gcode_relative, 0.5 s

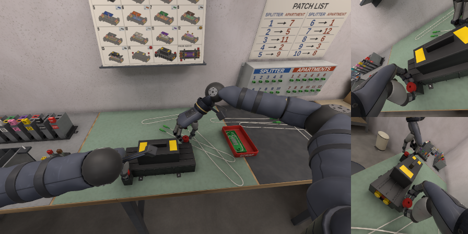R 510 -221 69, -1 0 -100, 14 99 -1, 25, tips 15 29 124, 24 69 125, 7 69 125, -10 40 66, -21 39 60. L 437 38 70, 0 0 -100, -100 -6 0, 23, tips 15 -27 124, 24 -65 125, 6 -67 125, -10 -40 66, -22 -39 59. Base. Head -20 39. Camera 132 -31 518, 73 -27 -63, -35 -94 0

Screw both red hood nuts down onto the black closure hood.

T1 G91 G1 X-2.0 Y0.5 Z0.1 A-0.3 B-0.1 C-43.8 S4.6
T1 M100 (thumb) 2.0 14.7 -5.0
T1 M100 (index) -0.9 -10.4 -2.1
T1 M100 (middle) -1.0 -10.1 -3.0
T1 M100 (ring) 0.1 -0.1 -5.2
T1 M100 (little) 1.5 0.3 -3.9
T2 G91 G1 X0.7 Y1.4 Z0.2 A0.0 B0.0 C-43.8 S4.9
T2 M100 (thumb) 1.1 -18.2 -5.0
T2 M100 (index) -1.2 5.3 -2.1
T2 M100 (middle) -0.1 10.5 -3.3
T2 M100 (ring) 0.2 -0.7 -4.5
T2 M100 (little) 0.9 -1.0 -4.7
